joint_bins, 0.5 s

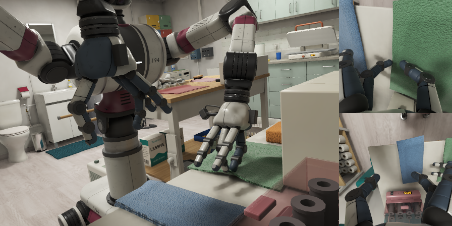R joints 148 48 45 102 -63 -78 -51, 550 -310 1001, 0 0 -100, 0 100 0, 72, tips 0 -46 145, 23 103 129, 0 44 147, -23 103 129. L joints 118 8 54 83 -57 -42 -29, 595 -56 845, 3 -34 -94, -6 94 -34, 15, tips 0 18 144, 23 -93 136, 0 -15 146, -23 -94 136. Torso joints 152. Camera 936 -527 1103, -73 65 -20, 68 72 -12

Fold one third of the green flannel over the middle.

129 128 128 128 128 128 128 145 128 128 128 128 128 128 128 128 128 128 128 128 120 146 137 140 122 143 123 31 128 128 128 128 125 126 128 128 129 128 126 127 128
